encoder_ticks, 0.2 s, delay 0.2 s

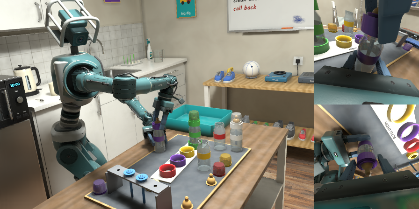R joints 93 66 -101 109 99 -100 -149, 353 -332 943, -34 -8 -94, 21 -98 1, 64. L joints 50 -12 -94 61 -26 12 -102, 351 -339 860, -1 -98 -19, -100 0 1, 51. Torso joints 401. Base. Camera 50 -1553 1421, 23 93 -29, 96 -26 -8
3106,2800,903,3292,3173,911,356,64,2618,1911,982,2737,1747,2183,883,51,401,0,0,2048

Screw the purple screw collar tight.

3103,2925,932,3439,3062,1043,377,64,2618,1911,982,2736,1747,2184,883,46,401,0,0,2048
